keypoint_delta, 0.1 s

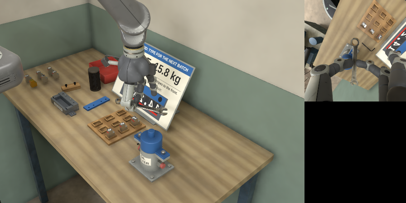R -53 611 893, -1 100 0, 33 0 95, 5, tips 0 -17 158, 30 95 176, 0 12 160, -30 95 176. Base. Camera 818, 0 56 83, 100 0 0

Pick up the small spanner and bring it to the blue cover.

R512512478505500501498500493t500506497i500500500m500493497r500500500 B500500500
